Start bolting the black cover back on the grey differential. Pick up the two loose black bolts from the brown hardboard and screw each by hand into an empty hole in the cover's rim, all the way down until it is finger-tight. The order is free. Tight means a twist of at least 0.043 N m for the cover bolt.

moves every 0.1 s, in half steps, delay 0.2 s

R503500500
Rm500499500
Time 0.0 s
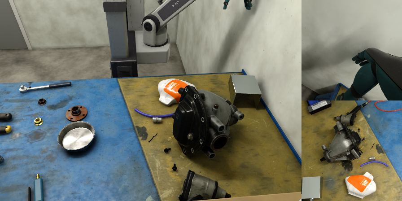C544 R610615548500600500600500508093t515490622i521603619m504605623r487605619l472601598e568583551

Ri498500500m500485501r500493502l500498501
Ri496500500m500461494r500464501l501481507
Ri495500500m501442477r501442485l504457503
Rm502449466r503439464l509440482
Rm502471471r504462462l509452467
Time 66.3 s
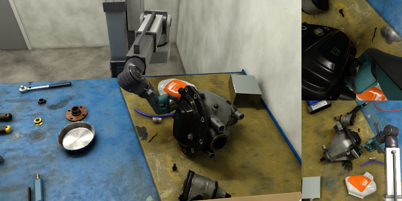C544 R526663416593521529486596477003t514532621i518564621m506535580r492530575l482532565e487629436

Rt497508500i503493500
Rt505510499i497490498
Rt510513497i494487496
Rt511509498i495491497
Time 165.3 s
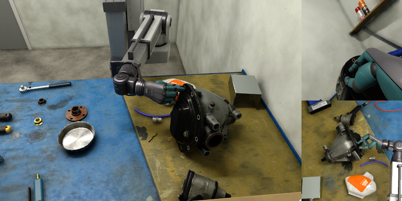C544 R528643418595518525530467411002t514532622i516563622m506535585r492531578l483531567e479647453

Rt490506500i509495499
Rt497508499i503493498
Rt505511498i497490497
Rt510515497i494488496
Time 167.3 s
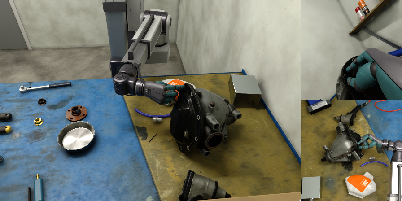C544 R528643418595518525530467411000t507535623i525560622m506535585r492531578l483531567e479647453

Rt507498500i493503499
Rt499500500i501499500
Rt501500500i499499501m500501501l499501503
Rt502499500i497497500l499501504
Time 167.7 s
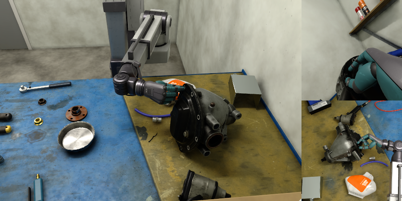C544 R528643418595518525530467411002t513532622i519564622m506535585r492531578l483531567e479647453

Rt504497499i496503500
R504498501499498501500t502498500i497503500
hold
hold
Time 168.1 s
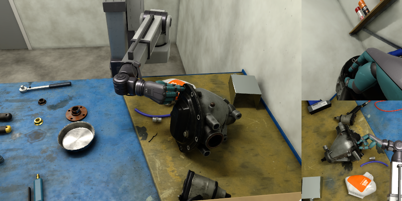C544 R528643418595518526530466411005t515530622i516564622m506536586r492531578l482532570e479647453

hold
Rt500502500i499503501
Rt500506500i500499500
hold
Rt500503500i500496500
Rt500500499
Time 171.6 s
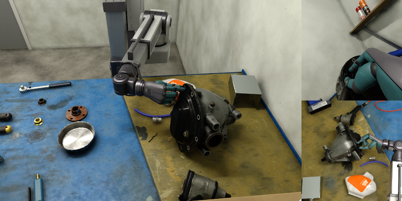C544 R528643418595519526531466411001t515533622i516561622m507536587r491531578l482532570e478647453

Rt501504498i500502500m500499498r500499498l501500500
Rm500498496r500499496l501500497
Rt500506498i500497499m500498496l501499496
Rt501506498i500496499m500498496r500499496l501499496
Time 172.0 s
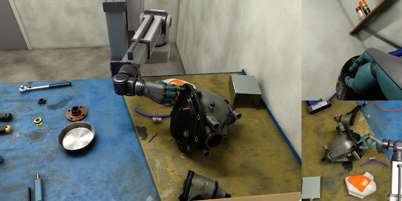C544 R528643418595519526531466411000t515534621i516563622m507535585r491531577l482532569e478647453

Rt501507498i500496500m500498496r500499496l502499496
Rt501508497i500496499m500498496r500499496l502500496
Rm500499496r500499496l501500496
Rt501509497i500496499m500499496r500499496l501500496
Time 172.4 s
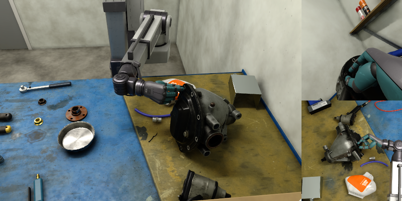C544 R528643418595519526531466411000t515535621i516561622m507533580r492530573l484531563e478647453

Ri501495499m500499496r500499496l500500497
Rt502510497i501494499m500499496r500499496l500500497
Rm500499496r500499496
Rm500500496r500500496l500500498
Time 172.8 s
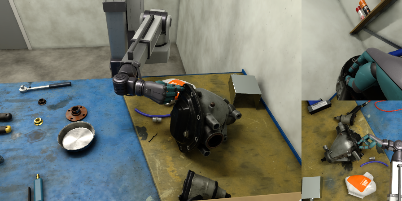C544 R528643418595519526531466411000t515535621i516561622m507532576r492529568l484531559e478647453

hold
Rt502511497m500501498r500500497
Rm500501498r500500497
hold
Ri501494499r500501498
Rt502510496
hold
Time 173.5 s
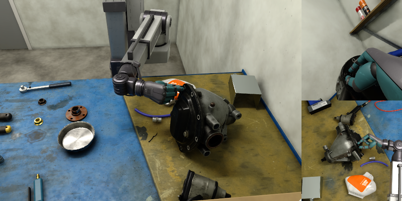C544 R527644418595519526531466411000t515536622i516561622m507533570r492528564l483531556e478647453

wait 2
Rt501506498m500500502r500500502l500500502
Rt500496500i500504501m500501503r500500503l500500503
Rt498496500i501505501m500501504r500500504l500500504
Rt494498500i505503501m500501504r500501504
Rt490502500i509498500m500501504r500501503l500500503
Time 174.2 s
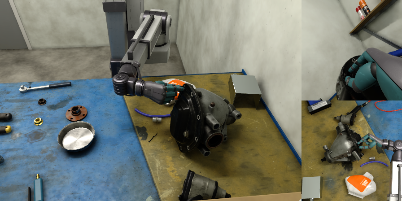C544 R528643418595519526531466411000t514533622i517563622m507533573r492529567l483531559e478647453

Rt489505500i510495499r500501503
Rt494507500i507494499m500500503l500501502
Rt501508499i501493498m500500502r500500502
Rt508511498i496489497l500500502
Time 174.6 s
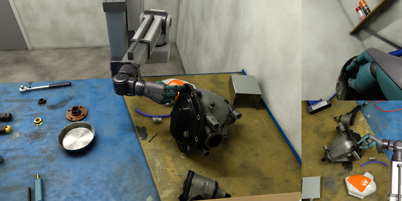C544 R528643418595519526531466411000t503536622i527559622m507534577r492530571l483531562e478647453

Rt511513497i494488496m500500502l500500501
Rt510508499i495492498r500500501l500500501
Rt510508498
Ri496492497
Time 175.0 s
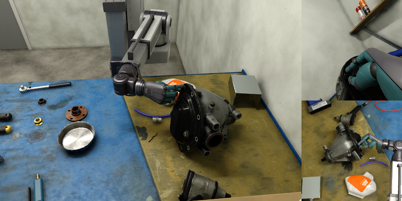C544 R528643418595519526531466411000t507539622i525555621m507535578r492530572l483531563e478647453

Rt510510496m499500502
Ri496491497r499501501l500500501
Rt510511495
Rt510512495i497489497
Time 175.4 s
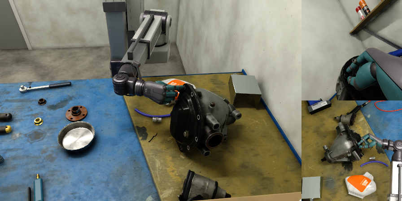C544 R527643418595519526531466411000t509538622i522557622m506535579r492530573l483531564e478647453

Rt510513494i498489496m500500501
R504498504
Rt503499499i498503500
Rt502496499i499506501
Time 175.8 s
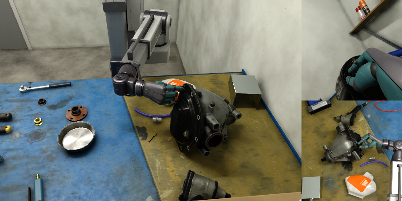C544 R527644418595519526531466411000t514536622i517558621m506535580r491531574l482531564e478647453

Rt501496499i499507501
Rt498497500i503504501
Rt492501500i508500500
Rt488505500i511496499
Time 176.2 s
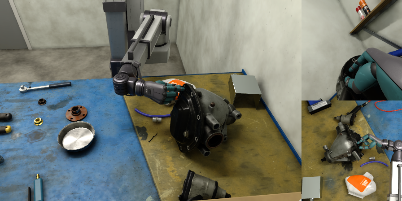C544 R528643418595519526531466411003t515532621i516564623m506535580r491531574l482531564e478647453

Rt489507500i509494499
Rt497508500i504493499
Rt505510499i498490498
Rt510513497i494488496
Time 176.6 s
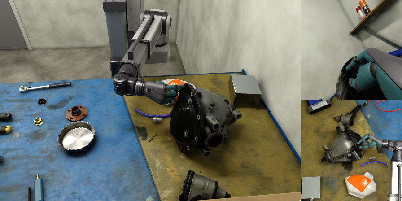C544 R528643418595519526531466411000t502537622i528559622m506535580r491531574l482531564e478647453

Rt512509498i495491497
hold
Ri496493498
Rt509509497i496492497
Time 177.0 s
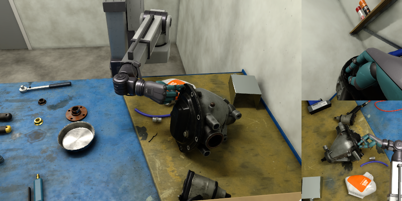C544 R528643418595519526531466411000t507539622i525555621m506536580r491531574l482531564e478647453

Rt510510496i496491497
Rt510511495i497490497
Ri497489497
Rt510512494i497489496m500500501
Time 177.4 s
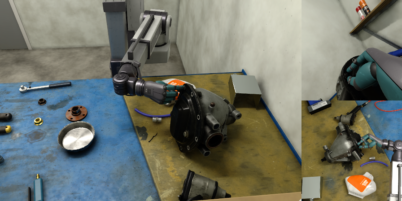C544 R528643418595519526531466411000t510537622i521558622m506535580r491531574l482531564e478647453

Rt509513494
Rt505500499i498502500
Rt502498500i499505501
Rt501496500i499506501
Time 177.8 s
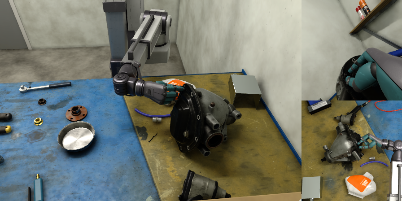C544 R528644418595519526531466411000t514535622i516558622m506535581r491531574l482531564e478647453

Rt499497500i501504501
Rt494500500i506501501
Rt489504499i510497500
Rt489507499i511494499
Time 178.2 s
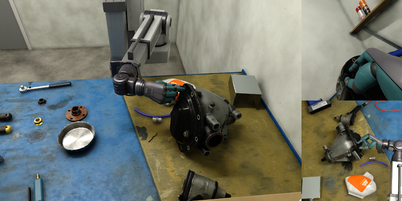C544 R528643418595519526531466411004t513531622i518564623m506535581r491531574l482531564e478647453

Rt494507500i506494499
Rt502508499i500492498
Rt508511498i495489497
Rt510513497i494488496
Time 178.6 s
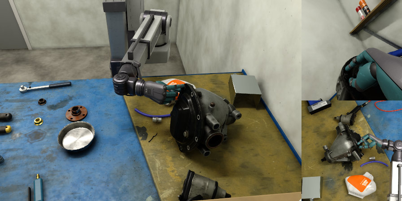C544 R528643418595519526531466411000t503537622i527557622m506536581r491531574l482531564e478647453

Rt510508499i496492498
Rt509508498i496493497
Rt510509497
R503500503i496492497
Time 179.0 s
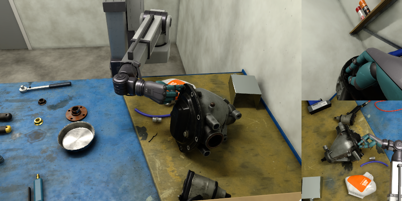C544 R528643418595519526531466411000t507539622i524555621m507536581r491531574l482531564e478647453

Rt510510496
Rt510511495i496490497
Rt510512494
Ri498488496
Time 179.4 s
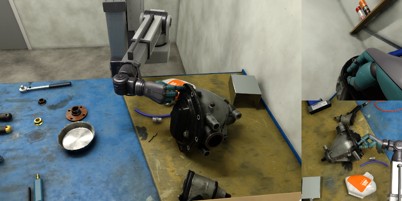C544 R528643418595519526531466411000t510537622i520558622m506536581r491531574l482531564e478647453

hold
Rt502498500i499503501
Rt501495500i499506501
Ri500506501
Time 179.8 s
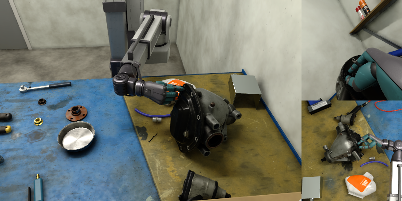C544 R528644418595519526531466411000t514535622i516559622m506535581r491531574l482531564e478647453

Rt497498500i504503501
Rt491502500i509499501
Rt488505499i511495499
Rt491507500i508493499
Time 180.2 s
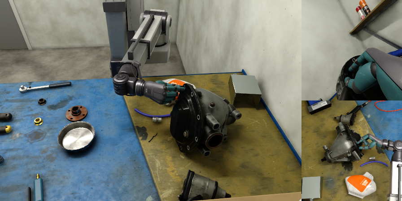C544 R528643418595519526531466411003t511532622i520564623m506535581r491531574l482531564e478647453

Rt498508499i502493498
Rt506511499i497490498
Rt510513497i494488496
Rt511509498i495491497
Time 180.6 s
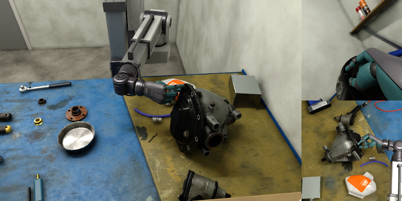C544 R528643418595519526531466411000t505538622i527556621m506536581r491531574l482531564e478647453

hold
Ri497493497
Rt509509496i496492497
Rt510510496i496491497
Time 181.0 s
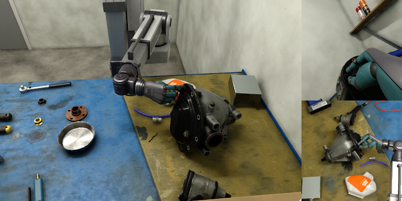C544 R528643418595519526531466411000t508539622i524556621m507536581r491531574l482531564e478647453

Rt510511495i496490497
Rt510512495
Ri498488496
Rt508514494
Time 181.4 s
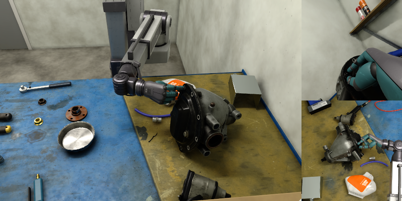C544 R528643418595519526531466411000t511536622i519558622m506535581r491531574l482531564e478647453

Rt503500499i498502500
Rt502496499i499505501
Rt501495500i499506501
Rt498497500i502504501
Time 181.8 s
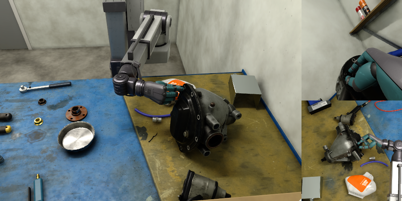C544 R528644418595519526531466411000t514534622i516561622m506535581r491531574l482531564e478647453

Rt493500500i507500501
Rt489504500i511496500
Rt489507500i510494499
Rt495508500i505493499
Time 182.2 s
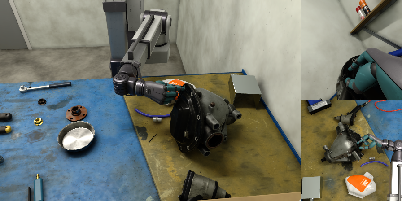C544 R528643418595519526531466411002t508532622i523563623m506535581r491531574l482531564e478647453

Rt503510499i498491498
Rt509513497i494488496
Rt510514496i494488496
Rt510508498i496492498
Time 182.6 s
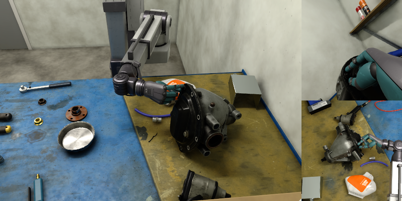C544 R528643418595519526531466411000t506539622i525555621m506536581r491531574l482531564e478647453

hold
Rt510509497
Rt510510496i497492497
Rt510511495i496491497
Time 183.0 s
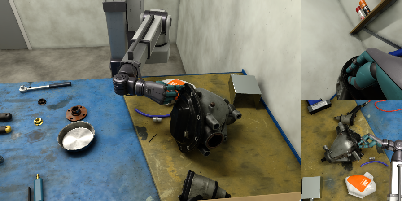C544 R528643418595519526531466411000t508538622i523556621m507536581r491531574l482531564e478647453

Rt511511495
Ri497489496
Rt509513494
Rt508514494
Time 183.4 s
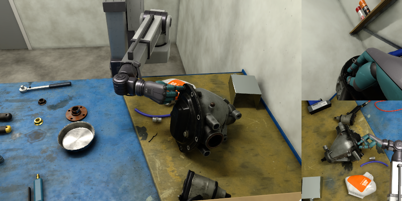C544 R528643418595519526531466411000t512536622i518558622m506535581r491531574l482531564e478647453

Rt502498499i499504500
Rt501495499i499506501
Rt499496500i500505501
Rt495498500i505502501
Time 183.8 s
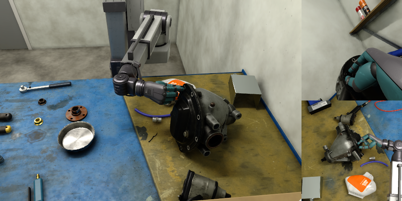C544 R528644418595519526531466411000t515533621i516562622m506535581r491531574l482531564e478647453

Rt490502500i510498500
Rt488506500i511495499
Rt492507500i507494499
Rt500509499i501492498
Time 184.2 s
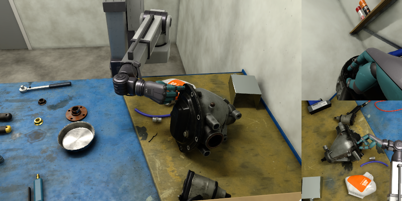C544 R528643418595519526531466411000t505534622i525562622m506535581r491531574l482531564e478647453

Rt508511498i496489497
Rt511514497i494488496
Rt510508499i495492498
Rt509508498
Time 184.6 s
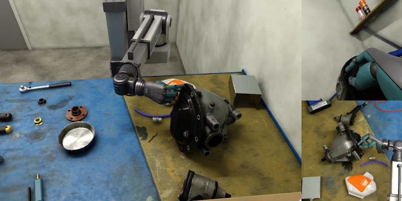C544 R528643418595519526531466411000t506540622i525555621m507536581r491531574l482531564e478647453

Rt510508497
Rt510509496i497492497
Rt510510496i496492497
Rt510511495i496491497
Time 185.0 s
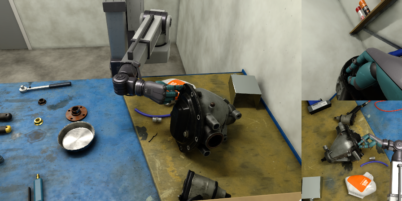C544 R528643418595519526531466411000t509539622i523556621m507536581r491531574l482531564e478647453

hold
Rt508512495i498490497
hold
Rt501493502i498508502
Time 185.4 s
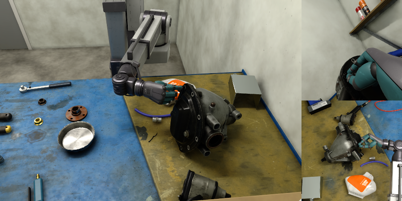C544 R527643418595519526531466411000t515542620i518553620m506536581r491531574l482531564e478647453

Rt500489502i498511502
Rt500489502i498511502
Rt496492501i502507501
Rt492499500i508500501
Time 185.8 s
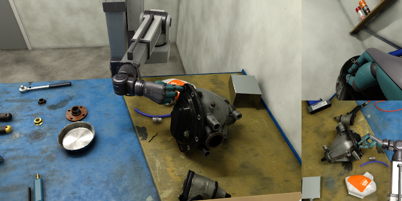C544 R528643418595519526531466411000t515534621i516562622m506535581r491531574l482531564e478647453

Rt488504500i511496500
R501498501t490506500i510494499
Rt497508500i504493499
Rt505510499i498490498
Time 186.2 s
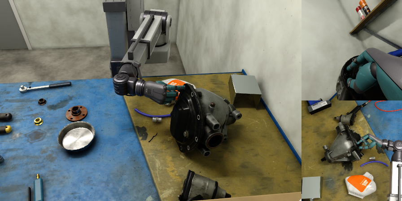C544 R528643418595519526531466411000t504535622i527560622m506535581r491531574l482531564e478647453

Rt510513497i494488496
Rt511509498i494491497
hold
Rt509509497
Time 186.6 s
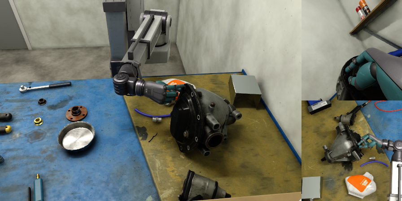C544 R528643418595519526531466411000t507539622i525555621m507536581r491531574l482531564e478647453

Rt508510496i497492497
Rt508510496
Rt508511495i496490497
Rt508512495
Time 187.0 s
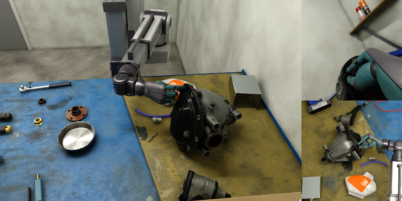C544 R528643418595519526531466411000t511538622i522557622m506536581r491531574l482531564e478647453

Rt508512494
Ri499489496
Rt502499499i498503500
Rt500496500i498506501
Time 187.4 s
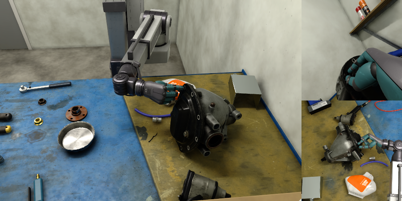C544 R527643418595519526531466411000t515537621i517557621m506535581r491531574l482531564e478647453

Rt499490501i498511502
Rt497493501i500509502
Rt493498501i506502501
Rt489503500i511497500
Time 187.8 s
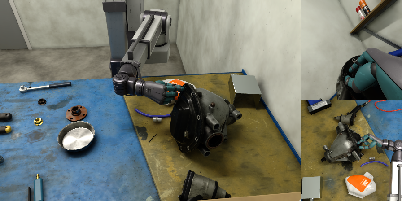C544 R528643418595519526531466411003t515532621i516564622m506535581r491531574l482531564e479647453

Rt488506500i511494499
Rt493507500i506493499
Rt501509499i499492498
Rt509512498i495489497
